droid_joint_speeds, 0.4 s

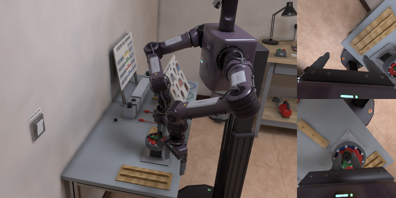R joints 71 10 -104 97 -75 -22 148, 336 23 139, 1 0 -100, -48 88 0, 29. L joints 90 76 -122 121 -62 -15 -28, 328 322 171, -1 -1 -100, 36 -93 0, 109. Torso joints 878. Base. Camera 607 1370 1069, -13 -87 -47, -99 13 3

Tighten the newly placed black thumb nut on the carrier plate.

[0.25, -0.08, -0.29, 0.05, 0.25, 0.20, -1.93, 0.74, 0.00, 0.00, 0.00, 0.00, 0.01, 0.00, 0.00, 0.01, 0.002, 0.000, 0.000, 0.000]
